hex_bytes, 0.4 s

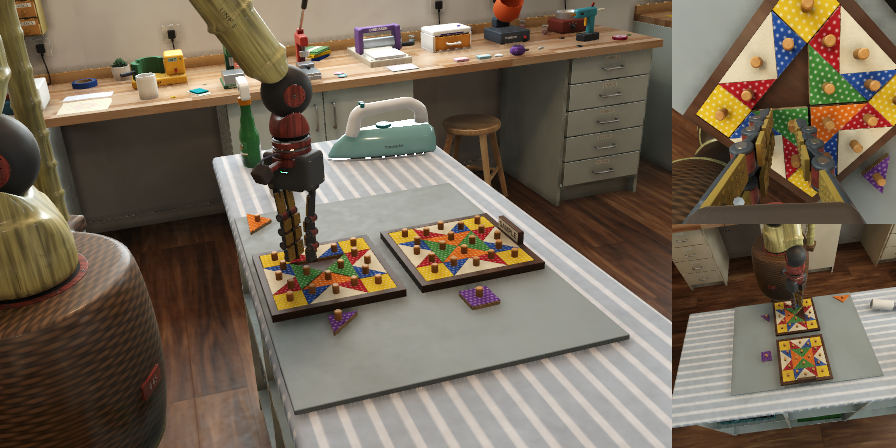R -96 530 1058, 0 100 -1, 85 0 -53, 23. Base. Camera 597, -3 42 91, 100 7 0

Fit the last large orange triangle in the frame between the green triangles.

A9B4277C87FB81183CD3D800800800
